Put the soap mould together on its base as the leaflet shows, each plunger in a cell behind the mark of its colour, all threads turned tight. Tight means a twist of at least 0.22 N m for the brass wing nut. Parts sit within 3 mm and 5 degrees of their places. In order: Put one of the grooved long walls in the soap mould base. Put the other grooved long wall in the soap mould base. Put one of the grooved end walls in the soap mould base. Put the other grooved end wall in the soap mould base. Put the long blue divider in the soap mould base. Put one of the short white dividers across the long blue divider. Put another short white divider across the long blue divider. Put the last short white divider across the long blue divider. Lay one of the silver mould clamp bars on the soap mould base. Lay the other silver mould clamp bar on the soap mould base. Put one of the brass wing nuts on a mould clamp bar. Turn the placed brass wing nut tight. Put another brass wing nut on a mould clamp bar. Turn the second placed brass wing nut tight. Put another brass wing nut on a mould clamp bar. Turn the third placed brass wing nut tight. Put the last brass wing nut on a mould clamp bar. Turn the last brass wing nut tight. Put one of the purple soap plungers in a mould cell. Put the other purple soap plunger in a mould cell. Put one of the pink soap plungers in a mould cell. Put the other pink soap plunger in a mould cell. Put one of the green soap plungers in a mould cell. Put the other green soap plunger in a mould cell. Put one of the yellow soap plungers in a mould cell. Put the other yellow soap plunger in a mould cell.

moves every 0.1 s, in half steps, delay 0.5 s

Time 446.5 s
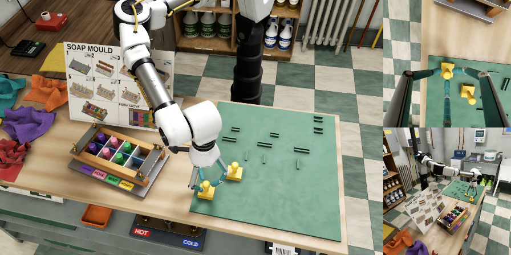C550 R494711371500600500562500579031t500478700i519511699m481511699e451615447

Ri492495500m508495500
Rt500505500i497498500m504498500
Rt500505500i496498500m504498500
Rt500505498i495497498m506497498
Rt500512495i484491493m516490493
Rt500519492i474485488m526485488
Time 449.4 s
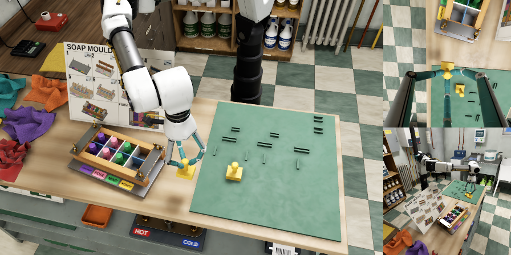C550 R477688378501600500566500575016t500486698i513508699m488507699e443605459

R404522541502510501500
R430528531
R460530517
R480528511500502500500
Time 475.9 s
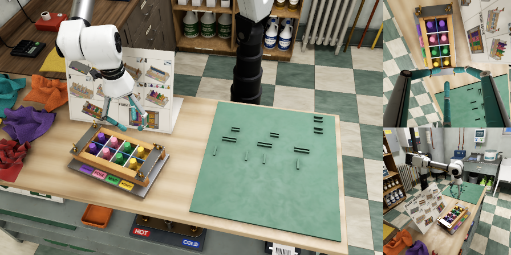C550 R441676405503600501588497547040t500474699i523513699m477513699e432590494

done
